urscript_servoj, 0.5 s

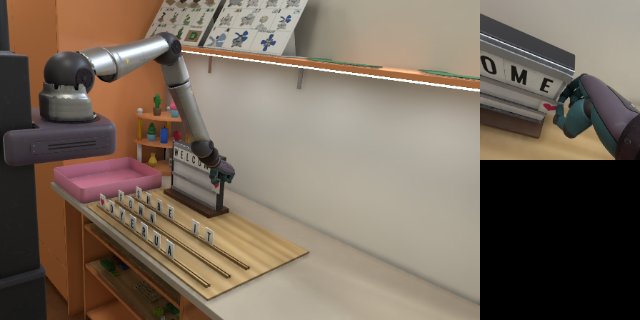R joints -17 78 -12 81 -16 -25 46, 667 130 148, 12 26 -96, 99 -8 10, 0, tips 18 38 106, 19 52 108, 6 45 63, -10 42 56, -22 42 51. Torso joints 963. Base. Camera -298 -1041 696, 64 71 -28, 75 -65 8
servoj([-0.3016, 1.3584, -0.2081, 1.4153, -0.2799, -0.4429, 0.8097])
rq_move(255)
set_thumb([0.018, 0.038, 0.106])
set_index([0.019, 0.052, 0.108])
set_middle([0.006, 0.045, 0.063])
set_ring([-0.010, 0.042, 0.056])
set_little([-0.022, 0.042, 0.051])
set_torso([0.963])
set_base([0.000, 0.000, 0.0000])

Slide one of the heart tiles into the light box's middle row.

servoj([-0.3165, 1.3584, -0.2111, 1.4159, -0.2614, -0.4392, 0.8059])
set_thumb([0.020, 0.054, 0.096])
set_index([0.022, 0.038, 0.098])
set_middle([0.007, 0.045, 0.063])
set_ring([-0.010, 0.042, 0.057])
set_little([-0.021, 0.041, 0.052])
